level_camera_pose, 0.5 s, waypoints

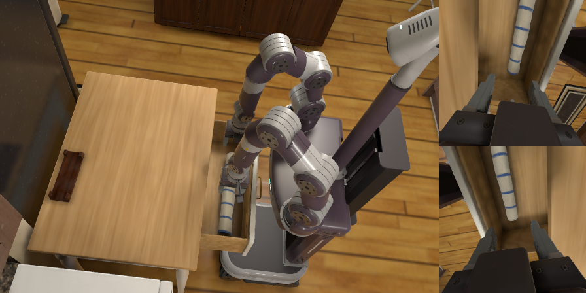R 189 1295 762, -1 100 0, -100 -1 10, 64. L 171 1294 567, -1 100 0, 100 1 -9, 64. Base. Camera 2235, 9 86 50, 99 -10 0
R547824441499600500400499510064 L543824392499600500600501491064 B500500500

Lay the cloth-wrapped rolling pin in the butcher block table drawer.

done
